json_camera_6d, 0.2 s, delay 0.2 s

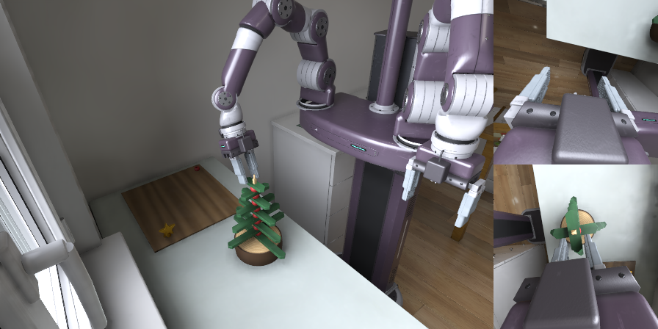R 6 34 882, 29 93 23, -77 37 -52, 33. L 368 80 617, 6 85 52, -58 -39 72, 94. Base. Camera 1529, -6 -85 -52
{"right": {"position": [0.006, 0.034, 0.882], "rotation": [0.569, 0.023, -0.822, -0.769, 0.371, -0.521], "gripper": 0.033}, "left": {"position": [0.368, 0.080, 0.617], "rotation": [-0.814, 0.345, -0.468, -0.578, -0.392, 0.716], "gripper": 0.094}, "base": [0.000, 0.000, 0.000]}

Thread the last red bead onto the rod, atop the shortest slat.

{"right": {"position": [0.001, 0.025, 0.883], "rotation": [0.565, 0.028, -0.825, -0.774, 0.364, -0.517], "gripper": 0.033}, "left": {"position": [0.368, 0.080, 0.617], "rotation": [-0.814, 0.345, -0.468, -0.578, -0.392, 0.716], "gripper": 0.094}, "base": [0.000, 0.000, 0.000]}
